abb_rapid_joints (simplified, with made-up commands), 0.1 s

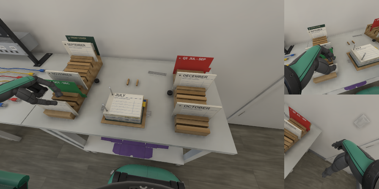R joints 116 105 -84 126 -93 76 -159, 404 -404 258, 1 1 -100, 100 0 1, 96, tips 15 -12 123, 21 106 124, 4 106 125, -13 107 122, -28 104 102. L joints 93 132 -97 139 112 -34 2, 328 349 139, 12 -49 -87, -99 -7 -10, 17, tips 15 -31 125, 24 -63 125, 6 -63 125, -10 -40 66, -22 -39 59. Torso joints 223. Base. Head 8 45. Camera 143 11 464, 59 10 -80, 14 -99 -2
T_ROB_R: MoveAbsJ [115.8,105.3,-83.7,126.0,-92.9,75.9,-158.5], v10, fine, tool0;
T_ROB_R: g_MoveTo 96.0;
T_ROB_R: Set_thumb [15.0,-12.0,123.1];
T_ROB_R: Set_index [21.1,105.6,124.2];
T_ROB_R: Set_middle [4.0,106.3,125.3];
T_ROB_R: Set_ring [-12.5,106.7,121.6];
T_ROB_R: Set_little [-28.1,104.4,102.2];
T_ROB_L: MoveAbsJ [92.7,132.4,-97.2,138.7,112.5,-33.7,1.9], v10, fine, tool0;
T_ROB_L: g_MoveTo 16.6;
T_ROB_L: Set_thumb [14.7,-31.3,124.5];
T_ROB_L: Set_index [23.9,-62.7,125.4];
T_ROB_L: Set_middle [6.2,-63.0,125.2];
T_ROB_L: Set_ring [-9.5,-40.4,65.8];
T_ROB_L: Set_little [-21.6,-38.7,59.1];
Set_torso [223.3];
Set_base [0.0,0.0,0.0];
Set_head [7.9,45.0];

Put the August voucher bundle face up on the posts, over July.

T_ROB_R: MoveAbsJ [115.8,105.3,-83.7,125.9,-92.9,75.8,-158.6], v10, fine, tool0;
T_ROB_R: Set_thumb [14.9,-12.0,123.1];
T_ROB_L: MoveAbsJ [93.3,133.2,-98.9,138.5,112.6,-32.3,-0.4], v80, fine, tool0;
T_ROB_L: g_MoveTo 17.2;
T_ROB_L: Set_thumb [14.6,-31.1,124.6];
T_ROB_L: Set_middle [6.2,-63.2,125.3];
T_ROB_L: Set_ring [-9.6,-40.2,65.4];
T_ROB_L: Set_little [-21.4,-38.7,59.2];
Set_base [0.1,0.2,0.0];
Set_head [8.0,44.9];
